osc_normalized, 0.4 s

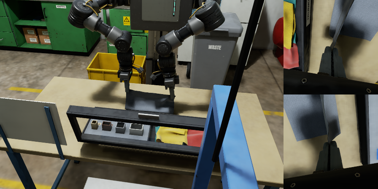R 454 -145 117, 8 3 -100, 100 -2 8, 2. L 481 106 118, 8 20 -98, -100 3 -8, 2. Base. Camera 1513 84 884, -80 -11 -60, -14 99 0

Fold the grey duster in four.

[-0.151, 0.005, -0.088, -0.003, -0.183, -0.016, 1.00, -0.141, 0.003, -0.092, -0.004, -0.166, -0.034, 0.99, 0.000, 0.000, 0.000]
